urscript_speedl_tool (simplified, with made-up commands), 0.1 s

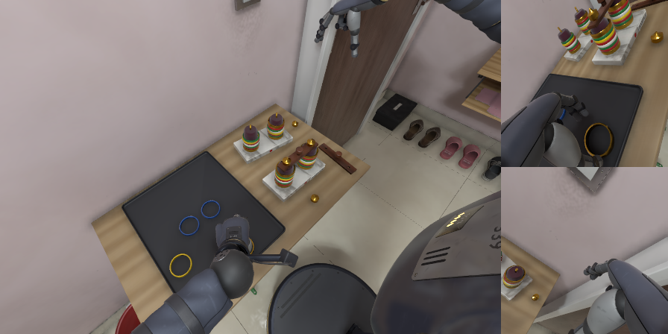R 226 322 630, 0 100 0, -65 0 76, 96, tips 15 -12 123, 24 105 124, 6 106 125, -10 40 66, -22 39 60. L -39 593 177, 0 100 1, 10 1 -100, 64, tips 15 -7 124, 24 -86 125, 7 -86 125, -10 -40 66, -21 -40 60. Base. Camera 645, -3 82 57, 100 3 0

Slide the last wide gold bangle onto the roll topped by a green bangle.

right: speedl(in_tool([0.000, 0.000, 0.000, 0.00, 0.00, 0.00]), a=5)
right: rq_move(0)
right: set_thumb([0.000, 0.000, 0.000])
right: set_index([0.000, 0.000, 0.000])
right: set_middle([0.000, 0.000, 0.000])
right: set_ring([0.000, 0.000, 0.000])
right: set_little([0.000, 0.000, 0.000])
left: speedl(in_tool([0.000, -0.002, 0.030, 0.00, 0.00, 0.00]), a=5)
left: rq_move(86)
left: set_thumb([0.000, 0.000, 0.000])
left: set_index([0.000, 0.000, 0.000])
left: set_middle([0.000, 0.000, 0.000])
left: set_ring([0.000, 0.000, 0.000])
left: set_little([0.000, 0.000, 0.000])
set_base([0.000, 0.000, 0.00])
